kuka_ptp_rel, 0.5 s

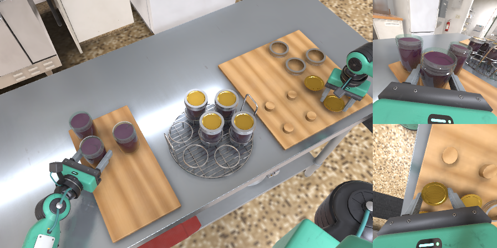R joints 86 120 -102 104 89 -74 65, 226 -722 34, 1 1 -100, 99 16 1, 66. L joints 55 24 -72 84 -72 20 -53, 676 -89 55, 33 -91 -24, -94 -34 0, 65. Torso joints 665. Base. Camera 194 31 882, 35 -38 -86, -75 -66 -2

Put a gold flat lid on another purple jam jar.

R: PTP_REL {A1 0.11, A2 0.68, A3 3.62, A4 1.09, A5 0.74, A6 -3.72, A7 -0.34}
R: GRIP(54.0)
L: PTP_REL {A1 -0.02, A2 -0.05, A3 0.19, A4 -0.21, A5 0.18, A6 0.25, A7 -0.23}
L: GRIP(50.0)
